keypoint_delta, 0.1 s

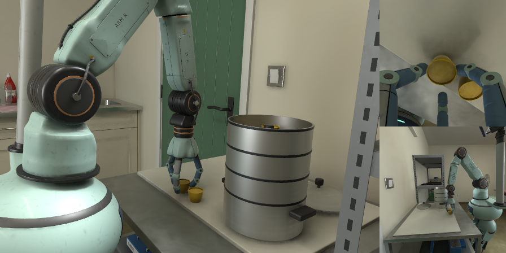R -13 346 843, 0 100 0, 70 0 -71, 54, tips 0 -34 146, 25 16 148, -36 21 147. Base. Camera 394, 1 19 98, 100 -3 0

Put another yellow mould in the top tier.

R506476493512500490489500509t500503499i497497499m500500500 B500500500
